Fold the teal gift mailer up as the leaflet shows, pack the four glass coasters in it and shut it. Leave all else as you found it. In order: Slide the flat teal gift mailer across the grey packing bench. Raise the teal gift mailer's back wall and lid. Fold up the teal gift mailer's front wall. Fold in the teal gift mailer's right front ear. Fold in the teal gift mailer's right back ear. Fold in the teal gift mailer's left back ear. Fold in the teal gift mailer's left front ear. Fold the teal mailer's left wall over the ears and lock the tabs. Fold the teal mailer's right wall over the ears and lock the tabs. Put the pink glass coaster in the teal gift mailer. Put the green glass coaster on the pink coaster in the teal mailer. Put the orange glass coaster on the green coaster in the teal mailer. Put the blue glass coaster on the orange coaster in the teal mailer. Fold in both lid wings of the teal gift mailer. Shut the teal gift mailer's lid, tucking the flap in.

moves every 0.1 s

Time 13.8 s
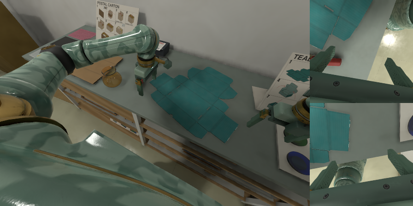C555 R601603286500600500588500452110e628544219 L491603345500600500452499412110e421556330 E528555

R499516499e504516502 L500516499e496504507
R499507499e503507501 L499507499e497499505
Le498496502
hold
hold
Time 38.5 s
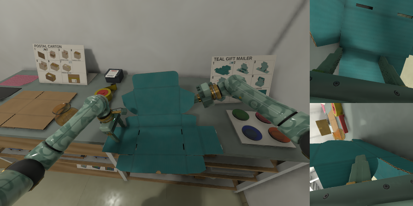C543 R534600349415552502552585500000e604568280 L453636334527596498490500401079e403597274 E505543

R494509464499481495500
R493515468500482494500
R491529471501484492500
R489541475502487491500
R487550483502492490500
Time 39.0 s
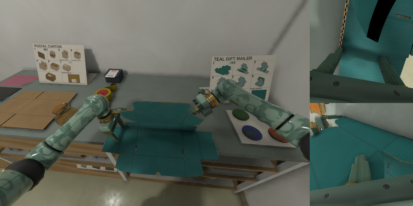C543 R531610333425562479560578517000e603570279 L453636334526596497489500401079e403597274 E505543

R489550492503496489500
R493539497502498491500
R495525498502499494500
R497515499
R499510500
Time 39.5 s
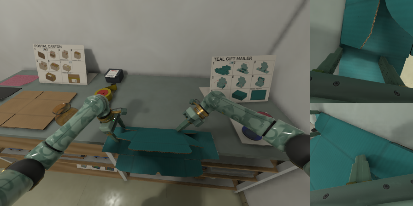C543 R528626330434572479568570523000e599575280 L453636334526596498490500401079e403597274 E505543

R499509500
hold
hold
hold
hold
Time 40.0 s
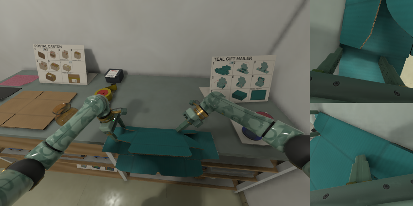C543 R528627330434572478568570523000e599575280 L453636334526596498490500401079e403597274 E505543

R499508501
R499509501
R499510500
R500510500
R500511500
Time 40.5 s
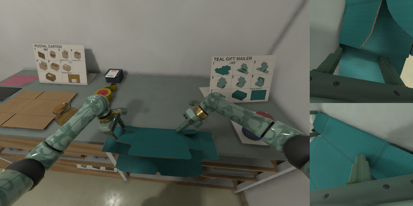C543 R528628330433571478568570523000e598575280 L453636334526596498490500401079e403597275 E505543

R500512500
R500512500
R500510500
R502494500499500500500
R504475500498500503500
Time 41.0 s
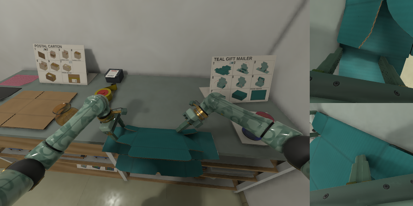C543 R528627330433571478567571522000e598575280 L453636334526596497489500401079e403597274 E505543

R506459503498501507500
R507454506498502509500e513482500
R507456512497505509500
R507460519497509509500
R506470525498512508500
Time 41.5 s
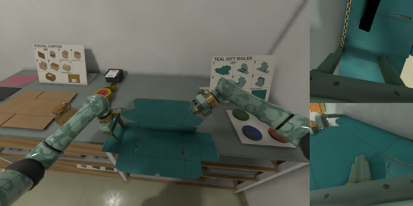C543 R532606335422559481558580514000e604568279 L453636334526596497489500401080e403597274 E505543

R504480528499514507500
R502488531499516506500
R502494534499516505500
R503501537500516503500
R503507540500517502500
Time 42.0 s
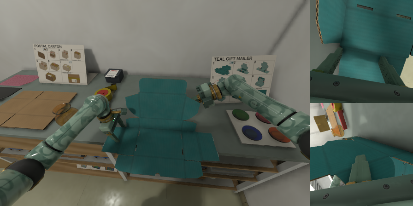C543 R533600349414552500552586500000e603568281 L453636334526596497489500401080e403597274 E505543

R503513541500518502500
R508516538500517501500 L500507499500498501504
R530513522500511500500 L504494494499491501500
R553508503 L511480489499483501506
R563506482 L519473487499477502500
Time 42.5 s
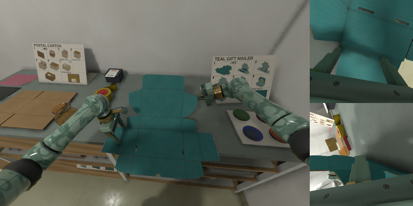C544 R547605363416550521548587487000e602570280 L455632331525597499501499400087e402596273 E505543

R558506465502500499500 L524477488498472502503e502496507
R543507452505500497500 L527484491498470502500e509498510
R528509442509500495500 L529489493498470502503e513498513
R511510435513500493500 L531492494498470502500e517498515
R498511433516499492500 L532495495498470502503e521499516
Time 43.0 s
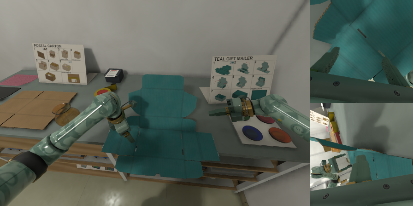C543 R566609339420553529554584497000e624570253 L469624327519598508551497414093e405594279 E505543

R485512434517499491500 L532498497498470502500e525499517
R476513437516499492500 L532500498498470502503e527499516
R469514442515499492500 L530503500498471502500e528499514
R467514447514499493500 L528505501498472502503e528499512
R468512457512499495500e503497483 L522506502499476502500
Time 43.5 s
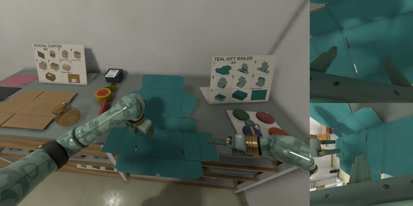C543 R556616311428555542566573518000e634561229 L484625327510599512585498448102e420594288 E505543

R470510466510499496500e498510486 L517506501499480501500
R471510471509499496500e494523483 L514506501499482501500
R469512470510499495500e487536476 L515507502499483501504
R462516468512500494500 L517512503499483501500
R457520467515501493500 L518516504500484501500
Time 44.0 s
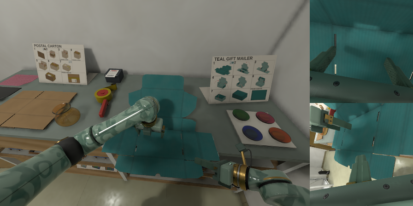C543 R537623291432552552572561533000e628576217 L494629328502599512599500484106e430594290 E505543

R452524469517501491500 L513516503500490500500
R450529474517501490500 L508515502500497500504
R448534482515501491500 L504514502
R454534488512501493500 L503513501
R472520493507500496500 L501508500
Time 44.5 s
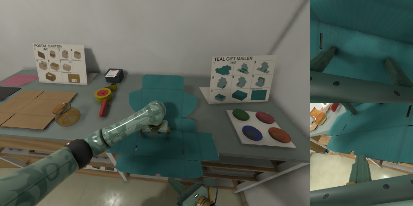C543 R512638280440545566580539546000e597603195 L499636330501599512600500493109e436596289 E505543

hold
L500507500500500500500
R501501501
hold
R500503502
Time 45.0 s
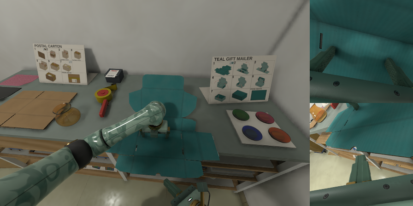C543 R509640279440544567580537547000e594605193 L499636330501599512600500493109e436596289 E505543

R499510506 L500508500
R498515512 L500509500
R500510523500501500500
R502499527
R502482517
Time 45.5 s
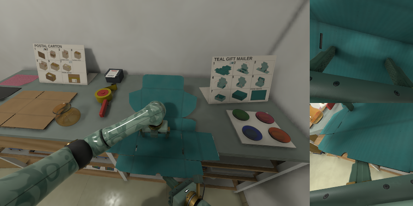C543 R509644287441544568580537547000e593608200 L499636330501599512600500493109e436596289 E505543

R501470506
R501465506
R501466512
R501469520
R502474525
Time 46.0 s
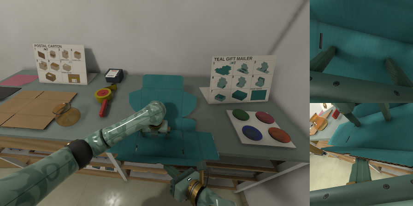C543 R509628292441544567581537546000e595608206 L499636330501599513600500494109e436596289 E505543

R503482532
R503490535
R503499536e502501533
R502506533e501500529
R502509526
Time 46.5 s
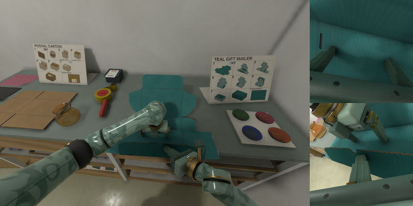C543 R510625308441545567580537546000e596610223 L499636330501599513600500494109e436596289 E505543

R502508518
R502508510
R501508505
hold
hold
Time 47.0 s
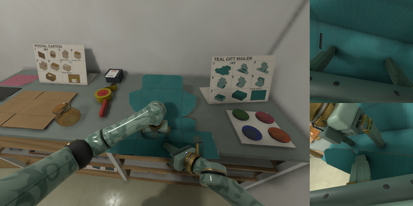C543 R511627312440543568580537547000e596610226 L499636330501599513600500494109e436596289 E505543

hold
R501508503
R501511503
R501512502
R501512501
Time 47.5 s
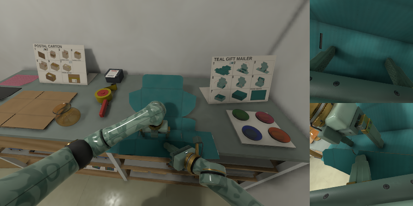C543 R511628313440542568580537547000e596610226 L499636330501599513600500494109e436596289 E505543

R501513501
R501513500
R501514500
R501512498
R500500491
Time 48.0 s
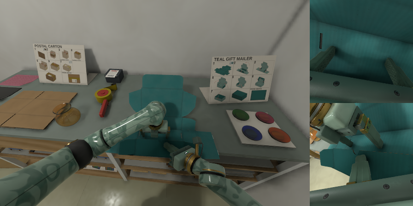C543 R511629313440541569580537547000e596610225 L499636330501599513600500494109e436596289 E505543

R500488483
R499485473
R497491465
R497505462
R499514463499500500500
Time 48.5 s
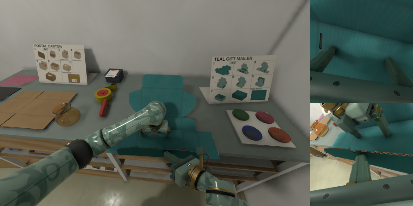C543 R510624298441544568581537546000e596609213 L499636330501599513600500494109e436596289 E505543

R512514471493499502500
R527510479487497504500
R537507486484496505500
R539505491484496505500
R540503495484496505500
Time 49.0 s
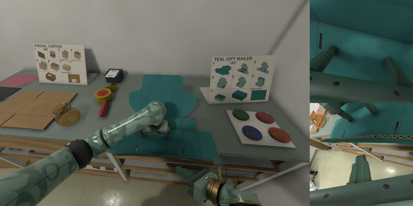C543 R523629287435552555576551541000e614595211 L499636330501599513600500494109e436596289 E505543

R542501500484496505500
R541500504485496504500
R539499507486497503500
R530499507490499503500
R516499505495500502500e508478511
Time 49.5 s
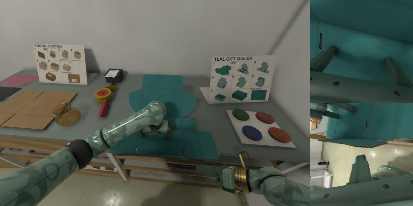C543 R543629288429559539570565530000e632567224 L499636330501599513600500494109e436596289 E505543

R504500502
hold
hold
R503503514497499500500
R506505527494499500500
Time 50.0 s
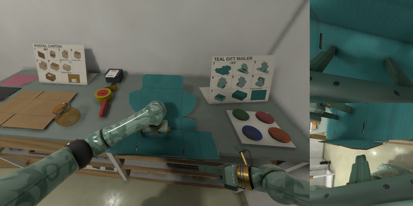C543 R545629290428560537569566529000e633566226 L499636330501599513600500494109e436596289 E505543

R505505534491499500500
R502504533489499501500
R496502532487500501500
R490499530486500501500
R483496527486500500500
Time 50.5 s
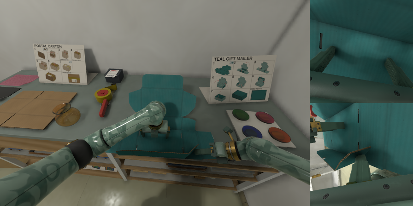C543 R544631306427564523568572515000e627574240 L499636330501599513600500494109e436596289 E505543

R477494522487500500500
R472495515487500501500
R468497509486501501500
R467501501486501501500
R467504494487500501500
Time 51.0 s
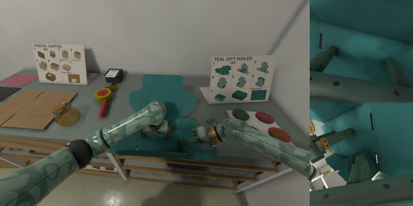C543 R529629313426567507567574497000e618579256 L499636330501599513600500494109e436596289 E505543

R470507486491500501500
R475508482495500500500
R486506486
R497502496
R510497509501500500500
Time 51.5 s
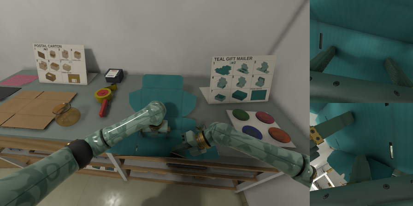C543 R520632307426567501567574490000e614583259 L499636330501599513600500494109e436596289 E505543

R519493518503500500500
R526492518507500500500
R530494513511500499500
R532498505513500499500
R533500501512500499500
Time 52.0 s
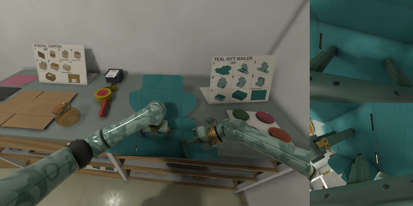C543 R533629313426567510567574501000e619579254 L499636330501599513600500494109e436596289 E505543

R536498508
R538494519500500500500
R537491530496500501500
R534491534495500500500
R529492537495500500500
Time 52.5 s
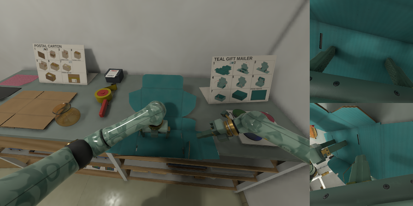C543 R552625323426567511567574502000e622574253 L499636330501599513600500494109e436596289 E505543

R525493540496500500500
R520494544495500500500
R513496546495500500500
R501501546494500500500
R489507542493501500500
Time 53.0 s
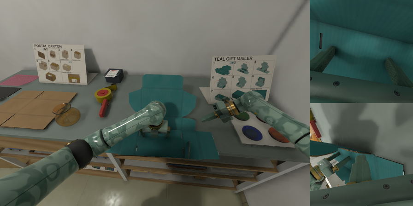C543 R561623343425566505566575496000e609573272 L499636330501599513600500494109e436596289 E505543

R474515529493501499500
R465519515494500499500
R474514505
R490506502
R500502501500501499500
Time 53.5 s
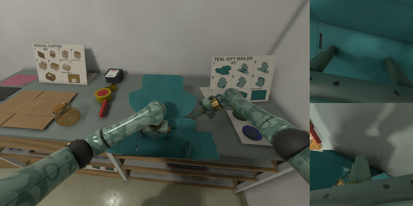C543 R550629353425566499566574489000e593574284 L499636330501599513600500494109e436596289 E505543

hold
R500501499
R500503487502500500500
R500505475505500500500
R500505468507500500500e540508464
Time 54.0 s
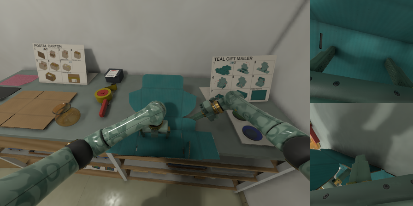C543 R549630348426567502567574491000e600577278 L499636330501599513600500494109e436596289 E505543

R498503467509500500500
R492501468510500499500
R485499470510500499500
R478493476510499500500
R473491482509499500500
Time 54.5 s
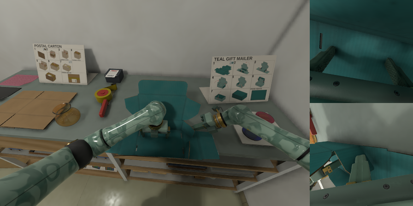C543 R544629333427567514568573504000e615578262 L499636330501599513600500494109e436596289 E505543

R469493490509499500500
R467497496509500500500
R467501504508500500500
R468504511508500500500
R472509518509500500500
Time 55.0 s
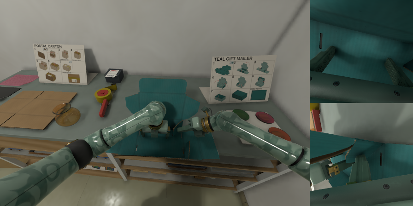C543 R529628332428565523569571515000e611582263 L499636330501599513600500494109e436596289 E505543

R478511521508500500500
R487508515505500500500
R497503505
R508496492497500500500
R517491483493500500500
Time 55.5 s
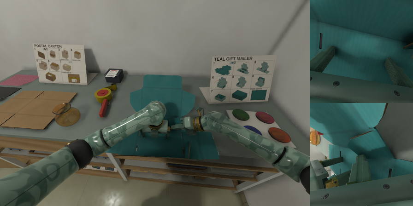C543 R523630336427563528568570521000e607585265 L499636330501599513600500494109e436596289 E505543

R525491482492500500500
R529494486492500501500
R532497493491500501500
R531496497491500500500 L498506498499501500495
R525475495493500495500 L494491497
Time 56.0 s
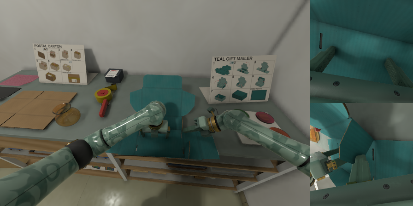C543 R537627330427566519568573510000e616579259 L499636330501599512600500494109e436596289 E505543

R513453489496501489510 L488473495499501499460
R493449488497502480500 L482459495499501494464
R475461491496504472531 L476460495497500489460
R461481498495505467500 L469467498495500485461e459494495
R457500503495505466523 L464473500493501483461e457499487
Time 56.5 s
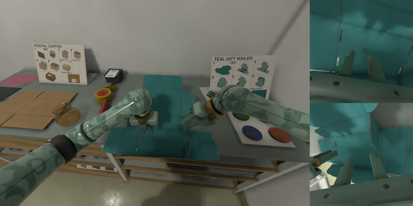C543 R532608326457589516590543501037e613562274 L489620328514599509599486493029e422591290 E505543

R459521504496505466500 L460479500493501481500e456503479
R465538503497505469500 L459485501494501481500e459505475
R476552503498503479500 L458492504494500481500e464506472
R486557502499501490500 L458498507494500481500e471506472
R495546501500500497500 L460503510493500480500e479507475
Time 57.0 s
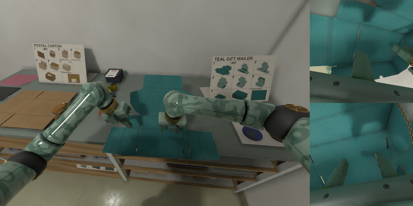C543 R517625328500599512600501493060e583562293 L470613329544590499590456496000e403594277 E505543

R500530500 L463508514493501479500e488507482
R502519499 L468513519493501479500e499506491
R502516499 L474516521494500481500
R502510500 L486511514497500488500
L496505505499500496500
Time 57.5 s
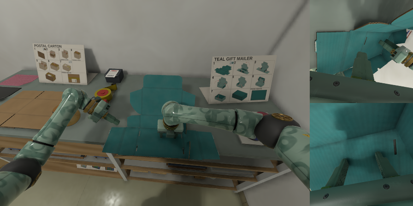C543 R517637329501599512600499493060e581568292 L453619338574567489567426501000e401596274 E505543

hold
L501500501
hold
L500501504
R501508499 L501503521
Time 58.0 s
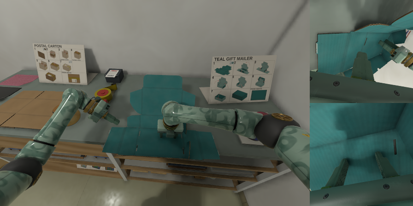C543 R517637329501599512600499493060e581568292 L453619339574567489567426502000e402596275 E505543

R501509499 L502506540
L507510550500499501500
L514514547
L527517532501499501500
L535518515
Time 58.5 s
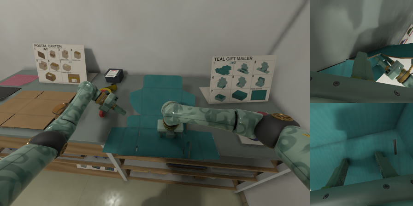C543 R517637329502599512600499493060e580568292 L459625359574566488567426502000e418587293 E505543

L524515494503499501500
L508510478506499500500e491531469
L498506468508499500500e481535458
L498503466508500499500e481530458
L504500466509500499500e484525460
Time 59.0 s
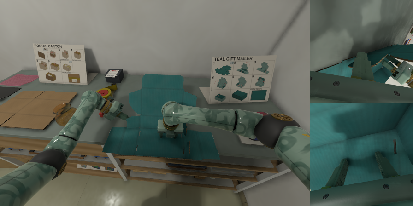C543 R517637329502599512600499493060e581568292 L465629351574567495567426496000e415599280 E505543

L511499467509501499500e491522462
L521495472510501499500
L528492478510501499500
L532491486509501499500
L533495492509501499500
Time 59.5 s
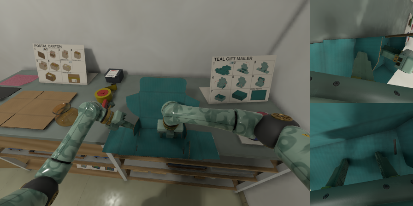C543 R517637329502599513600499493060e580568292 L474626336574566508567428482000e414608264 E505543

L535500499509500499500e526512492
L534505506508500499500e530510496
L531510513508500499500
L525513517509500499500
L515510512506500500500
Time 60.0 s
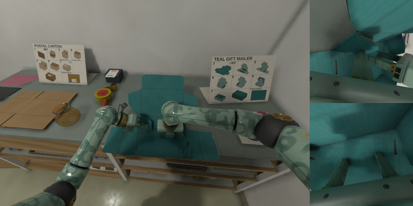C543 R517637329502599513600499493060e580568292 L489629339575564517565430472000e428612263 E505543

L504504504
L491495494497500500500
L481490487493500500500
L474489486491500501500
L470492490491500501500e475494501
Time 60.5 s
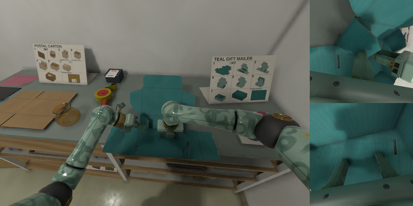C543 R517637329501599513600499493060e580568292 L485627336575565515566429474000e422612262 E505543

L468496497491500500500e477492504
L466500500492500500500e477491504
L461500489497500500500e473495488
L458499474503500500500e469500468
L460499463506500500500e470502454
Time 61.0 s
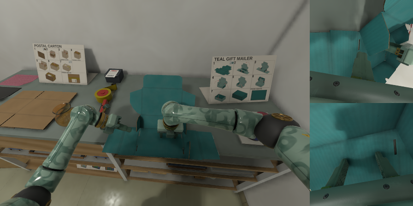C543 R517637329501599512600499493060e580568292 L466626330575565511566428480000e409609257 E505543

L464499459506501499500e474500448
L470498455506501499500e481499444
L477499451507501499500e489498439
L487500448509500500500e501500434
L500502450510500499500e516501434
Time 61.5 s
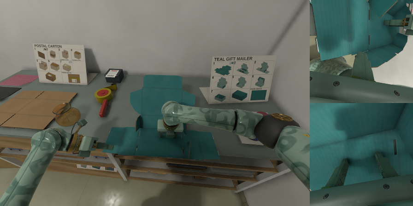C543 R517637329502599513600499493060e581568292 L451625306575563519566431470000e401609226 E505543

L521507462510501499500e534506446
L536510476509501499500e545509463
L528507489506500500500
L512503496
hold
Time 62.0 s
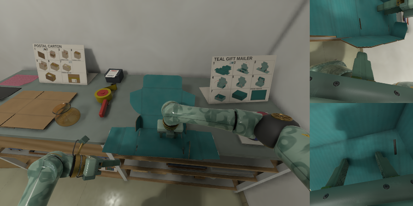C543 R517637329502599513600499493060e580568292 L461628294576559527565435461000e416612209 E505543

hold
L500500501
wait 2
L500501502
hold
L501500501
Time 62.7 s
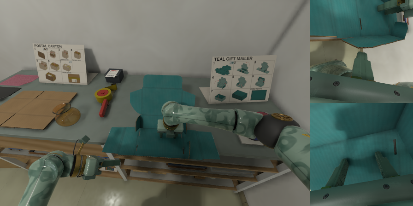C543 R517637329502599513600499493060e581568292 L461628294576559527565435461000e416612209 E505543

hold
hold
L500503514497500500500
L500505527494500500500
L501505534491500501500e487506546
